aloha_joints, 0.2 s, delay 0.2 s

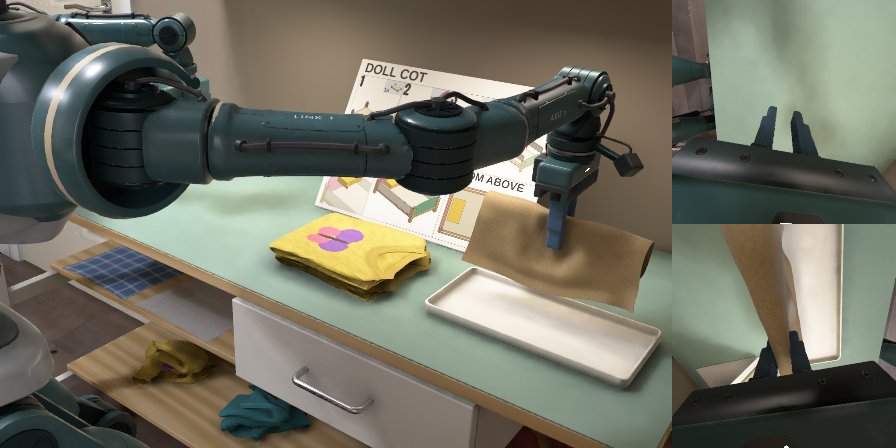R joints 87 55 -85 53 87 -92 -94, 544 -500 124, 0 0 -100, -100 -4 0, 16. L joints 88 48 -86 106 89 -93 -32, 449 207 125, 0 1 -100, 100 0 0, 21. Torso joints 315. Base. Camera -383 -860 568, 70 58 -41, 64 -77 1
[1.528, 0.841, -1.508, 1.847, 1.545, -1.617, -0.565, 0.20, 1.527, 0.953, -1.478, 0.923, 1.518, -1.603, -1.643, 0.15, 0.315, 0.000, 0.000, 0.000]

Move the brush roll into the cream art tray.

[1.529, 0.842, -1.508, 1.849, 1.545, -1.617, -0.564, 0.20, 1.411, 0.977, -1.468, 0.938, 1.518, -1.495, -1.639, 0.08, 0.315, 0.000, 0.000, 0.000]
